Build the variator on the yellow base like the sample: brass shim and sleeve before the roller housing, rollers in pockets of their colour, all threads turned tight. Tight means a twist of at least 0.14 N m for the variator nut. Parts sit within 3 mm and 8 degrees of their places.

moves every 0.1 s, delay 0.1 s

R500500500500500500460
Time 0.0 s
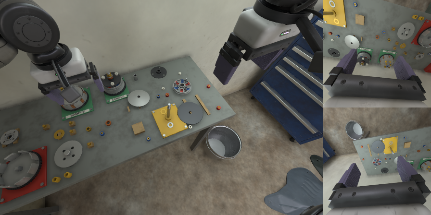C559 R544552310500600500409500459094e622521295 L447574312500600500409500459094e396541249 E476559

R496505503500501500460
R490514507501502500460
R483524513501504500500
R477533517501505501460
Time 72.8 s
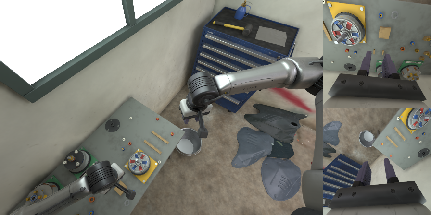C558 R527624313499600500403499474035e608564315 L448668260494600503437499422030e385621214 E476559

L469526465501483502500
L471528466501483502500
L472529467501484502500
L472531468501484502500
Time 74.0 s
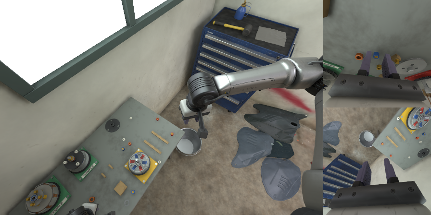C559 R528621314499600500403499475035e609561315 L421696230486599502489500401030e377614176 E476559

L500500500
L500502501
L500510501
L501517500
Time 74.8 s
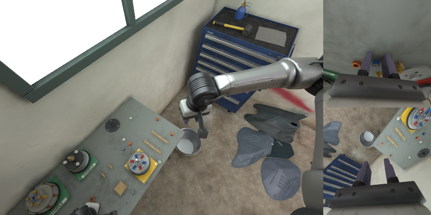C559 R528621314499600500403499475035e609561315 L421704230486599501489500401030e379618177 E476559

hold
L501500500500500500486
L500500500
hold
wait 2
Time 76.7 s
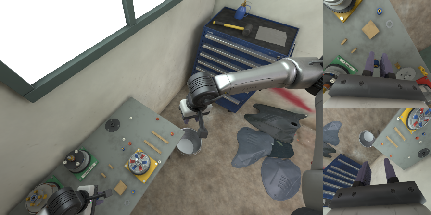C558 R527624313499600500403499474035e608564316 L435677246525597506509504400017e375613180 E476559

L522478530502493483500
L522480529502493483500
L522483529502493483500
L521485530501493484500
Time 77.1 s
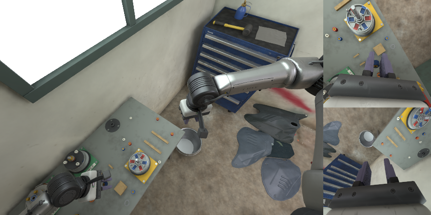C558 R527624313499600500403499474035e608564316 L445667260548587513520503402017e376616186 E476559

L521487530501493484500
L521489530502493484500
L521493529502493483500e511514514
L520496529502493483500
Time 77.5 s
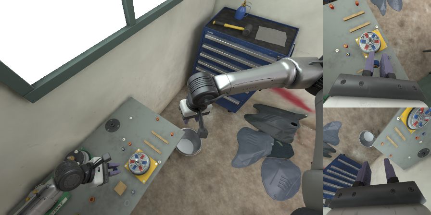C558 R527624313499600500403500474035e608564315 L454662273566572521531499405017e380622193 E476559

L519500529502493484500
L520506528502493484500
L519515527502493484500
L517524525501493484500
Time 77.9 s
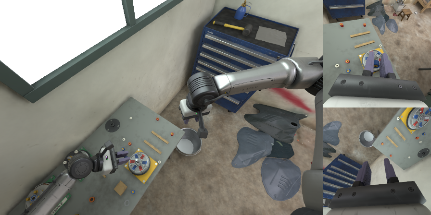C558 R527624313499600500403500474035e608564316 L462663286579553530540492409017e387630199 E476559

L512532518501494487500
L508537511501496491500
L504533504501498496500
L502526500501499499500
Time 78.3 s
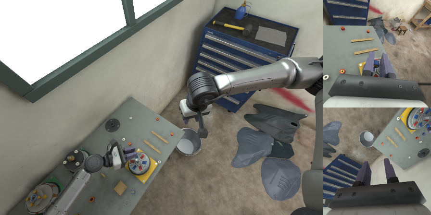C558 R527624313499600500403500474035e608564316 L467677293585538537544486411017e400642201 E476559

L500519499500499500500
L500514498
L500507499500500500500
hold
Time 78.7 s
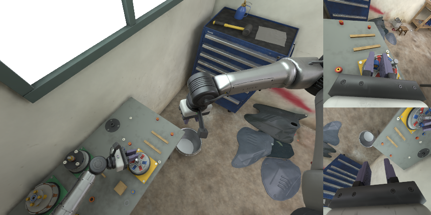C558 R527624313499600500403499474035e608564316 L467685292585538538545486412017e405646200 E476559

L500500500
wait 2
L500503499
L500506499
L500506499
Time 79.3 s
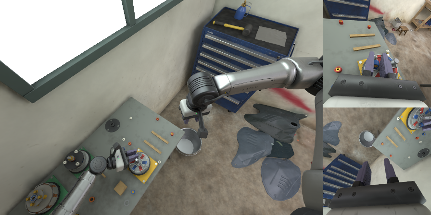C558 R527624313499600500403499474035e608564316 L467686292585538538545486412017e405646200 E476559

L500504500
L500502501502500498500
L500500500503500494500
L499500499504500490500
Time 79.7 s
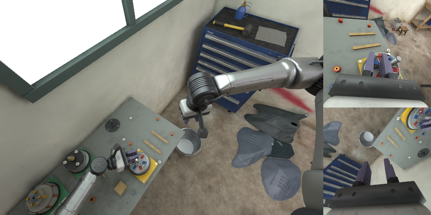C558 R527624313499600500403499474035e608564316 L467687292585536538545487412017e407647199 E476559

L498500499505500488500
L498500500504500492500
hold
hold
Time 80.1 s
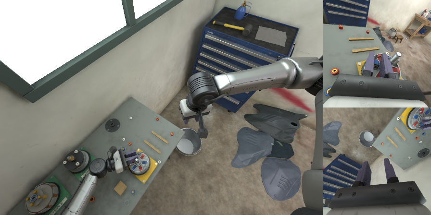C558 R527624313499600500403499474035e608564316 L467687292589521540543486411017e412651197 E476559

hold
L500500499500500500503
hold
hold
hold
